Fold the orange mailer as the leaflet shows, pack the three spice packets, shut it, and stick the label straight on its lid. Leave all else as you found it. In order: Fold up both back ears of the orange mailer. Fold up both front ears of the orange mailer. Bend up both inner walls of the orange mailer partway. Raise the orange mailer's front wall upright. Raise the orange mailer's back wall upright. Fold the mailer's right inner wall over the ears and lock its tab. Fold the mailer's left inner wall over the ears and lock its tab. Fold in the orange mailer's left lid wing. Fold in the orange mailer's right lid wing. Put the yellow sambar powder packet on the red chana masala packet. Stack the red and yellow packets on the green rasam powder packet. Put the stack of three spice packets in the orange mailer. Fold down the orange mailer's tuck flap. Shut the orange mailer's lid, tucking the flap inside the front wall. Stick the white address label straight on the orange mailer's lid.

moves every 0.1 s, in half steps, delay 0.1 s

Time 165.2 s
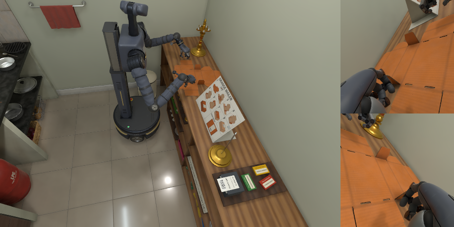C553 R562785533514598516565479573028t516517607i516576607m506544575r490540566l479539560e483769459 L557786636516598486427521565028t516483607i516424607m506457575r490460566l479461559e461772672

R526552430 L517552572
R515558457 L510556544
R506554484 L504554518
R501534497 L499534503
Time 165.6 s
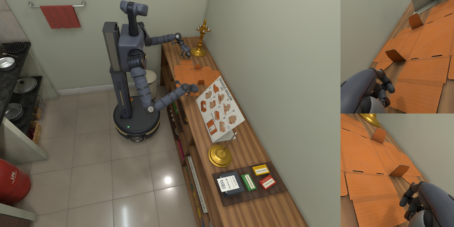C553 R566797523514598516565479573028t516517607i516576607m506544575r490540566l479539560e479769456 L559797647516598486427521565028t516483607i516424607m506457575r490460566l479461559e459772673

hold
hold
hold
hold
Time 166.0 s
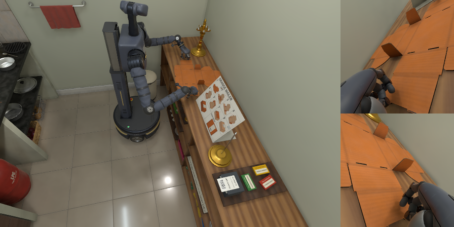C553 R566798523514598515565479573028t516517607i516576607m506544575r490540566l479539560e478769456 L559799647516598486427521565028t516483607i516424607m506457575r490460566l479461559e459772672

hold
R482482527 L484484472
R463470551 L469470444e480510492
R450476562 L459474433e473514486
R447490561 L456490432
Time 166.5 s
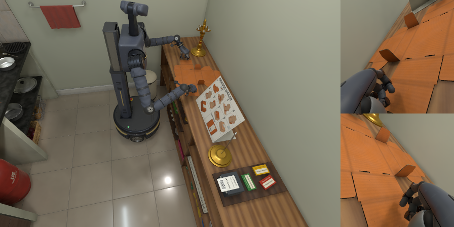C553 R561795530514598515565479573028t516517607i516576607m506544575r490540566l479539560e477771458 L555795639516598486427521565028t516483607i516424607m506457575r490460566l479461559e455774671

R454502556 L462504439
R463514547 L467514449
R475522532 L479522466
R486528518 L489526481
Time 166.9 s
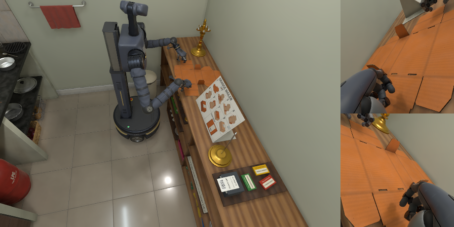C553 R552796541514598515565479573028t516517607i516576607m506544575r490540566l479539560e474775463 L547796627516598486427521565028t516483607i516424607m506457575r490460566l479461559e449777667

R496524506 L496524491
R498518501 L499518498
R500512500 L500512500
R500508500 L500508500
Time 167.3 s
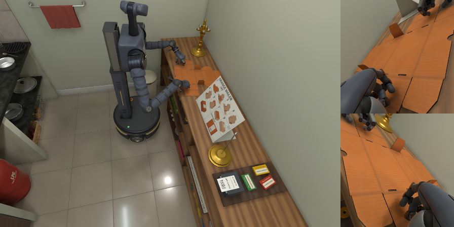C553 R551801543514598515565479573028t516517607i516576607m506544575r490540566l479539560e473776464 L546800625516598486427521565028t516483607i516424607m506457575r490460566l479461559e448778666

hold
Lt501500500
hold
hold
R502502508e499508512 L500506491
